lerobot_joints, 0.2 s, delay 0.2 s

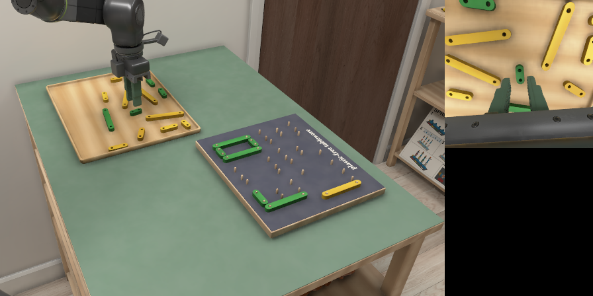R joints -13 60 52 0 68 37, 723 84 50, 0 -1 -100, -41 -91 0, 24. Torso joints 470. Base. Camera -85 -585 654, 72 36 -59, 47 -88 3
{"j1.pos": -12.9, "j2.pos": 60.3, "j3.pos": 51.9, "j4.pos": -0.3, "j5.pos": 67.8, "j6.pos": 37.4, "grip.pos": 22, "t1.pos": 470.2, "forward.pos": 0.0, "left.pos": 0.0, "turn_left.pos": 0.0}

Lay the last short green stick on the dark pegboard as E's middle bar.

{"j1.pos": -12.7, "j2.pos": 60.3, "j3.pos": 52.1, "j4.pos": -0.3, "j5.pos": 67.7, "j6.pos": 37.2, "grip.pos": 22, "t1.pos": 470.2, "forward.pos": 0.0, "left.pos": 0.2, "turn_left.pos": 0.0}
